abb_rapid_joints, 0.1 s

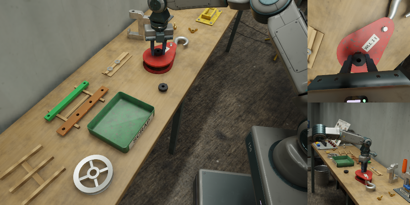R joints 68 59 52 68 -45 73 -122, 528 -441 69, 0 -1 -100, -97 -23 0, 36. Torso joints 464. Camera 465 312 639, 7 -63 -77, -99 -12 1
MoveAbsJ [68.4,58.9,51.6,67.6,-45.0,72.5,-122.4], vmax, fine, tool0;
g_MoveTo 36.3;
Set_torso [464.1];

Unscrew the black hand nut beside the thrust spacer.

MoveAbsJ [70.0,61.3,56.4,67.5,-50.2,75.0,-149.7], vmax, fine, tool0;
g_MoveTo 0.0;
